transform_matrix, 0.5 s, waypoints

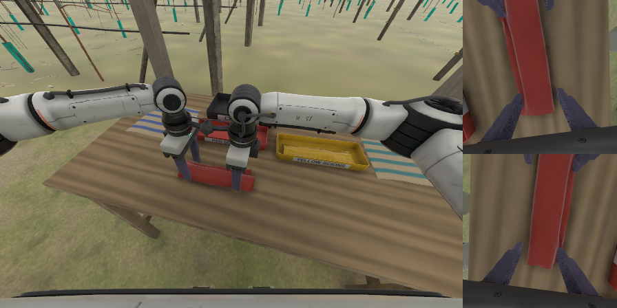R 422 -25 49, 0 1 -100, 97 -24 0, 68. L 460 133 49, 0 0 -100, -97 24 0, 68. Base. Head 0 49. Camera 148 0 472, 66 0 -75, 0 -100 0
right matrix: 0.241 0.971 0.003 0.422 0.971 -0.241 0.006 -0.025 0.006 0.001 -1.000 0.049; gripper: 0.068
left matrix: -0.241 -0.971 -0.001 0.460 -0.971 0.241 0.001 0.133 -0.001 0.002 -1.000 0.049; gripper: 0.068
base: 0.000 0.000 0.000
head: 0.000 0.851

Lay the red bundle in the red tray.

right matrix: 0.240 0.971 0.003 0.426 0.971 -0.240 -0.001 -0.026 0.000 0.003 -1.000 0.014; gripper: 0.072
left matrix: -0.240 -0.971 -0.001 0.462 -0.971 0.240 0.001 0.133 -0.001 0.002 -1.000 0.014; gripper: 0.071
head: 0.002 0.851
